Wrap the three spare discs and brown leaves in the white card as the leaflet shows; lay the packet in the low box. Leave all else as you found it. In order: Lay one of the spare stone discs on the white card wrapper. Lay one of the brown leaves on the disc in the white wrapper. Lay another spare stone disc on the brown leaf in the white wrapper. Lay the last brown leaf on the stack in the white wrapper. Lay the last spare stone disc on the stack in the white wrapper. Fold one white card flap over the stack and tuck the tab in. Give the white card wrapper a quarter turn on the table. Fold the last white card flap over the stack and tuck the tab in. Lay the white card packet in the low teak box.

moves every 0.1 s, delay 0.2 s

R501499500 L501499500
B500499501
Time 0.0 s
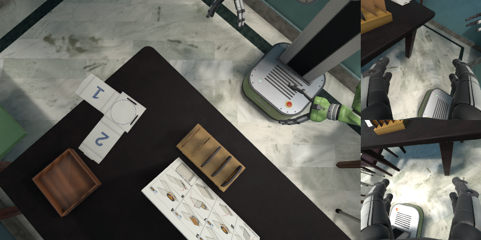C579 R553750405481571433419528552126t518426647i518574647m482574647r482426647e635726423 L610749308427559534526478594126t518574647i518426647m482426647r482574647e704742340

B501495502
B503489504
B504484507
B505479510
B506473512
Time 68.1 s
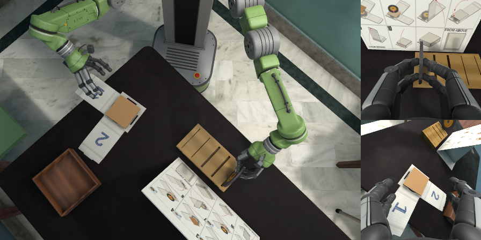C579 R427731330553570452490450414117t519433646i518566647m482566646r482434646e439715416 L556739245448570452430497571001t519509647i518491646m482491646r482509646e571698351

L461492524507500508500
R502500499 L456499527508500509500
R506500496 L455501529508499509500
R512500491 L455501529508500509500
R517500487 L454502529508500509500
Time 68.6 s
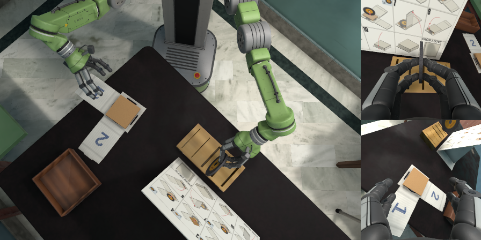C579 R428731329553570453490450414117t519433646i518566647m482566646r482434646e439715415 L536735258439569460430477568001t519509647i518491646m482491646r482509646e564702359

R520499485 L455502529508500509500
R521499484 L455502529508500509500t500488494i500518491m500514493r500485493
R521500484 L455501529507500509500
R520500484 L455502529508499509500
R520499484 L455501529508499509500
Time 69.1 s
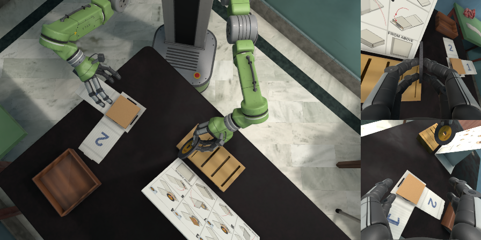C579 R439731320553571453490450414117t519433646i518566647m482566646r482434646e442716411 L512736274430564469434458562001t519508646i518491646m482491646r482509646e556707370

R521499484e502499494 L455501528508500509500e488511515
R521500484e505502488 L455502528507500509500e493507506
R521500483e502502492 L456502528507500509500e489509516
R520500484e504501488 L458501528507499509500e494505509
R518500486 L462500526507499508500
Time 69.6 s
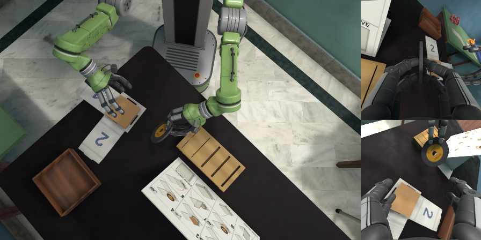C579 R449731310553570453490450414117t519433646i518566647m482566646r482434646e444717406 L487737290421556477441439554001t519508646i518491646m482491646r482509646e549712380

R513498490 L472500519505499506500
R509499495 L483500512503500504500
R505499498 L492500507
L497499503
R501499501 L499499502500500501500
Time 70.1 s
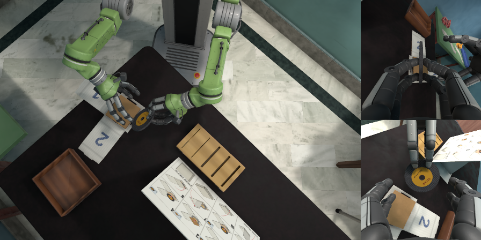C579 R455731305553570453490450414117t519433646i518566647m482566646r482434646e446717402 L474738299416551481446430547001t519508646i518491646m482491646r482509646e546714385

hold
hold
hold
hold
R503504498 Li500519490m500513494r500486494
R507508495500499499500
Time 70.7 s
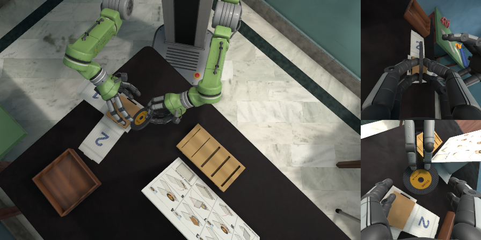C579 R456731305553570452490450414117t519433646i518566647m482566646r482434646e446717402 L473738299416550481447430547001t519508646i518491646m482491646r482509646e546714385

R511514491500499498500
R513518488499499498500
R514519489
R512514491499500499500
R509509495500500499500
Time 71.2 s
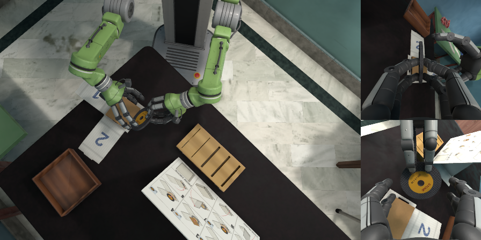C579 R460738300555569453490450414117t519433646i518566647m482566646r482434646e447719399 L473738299416550481447430547001t519509647i518492646m482491646r482509646e546714385

R505505498
R502501499
L500499501
hold
Rt500503500i500497500m500496500r500503500
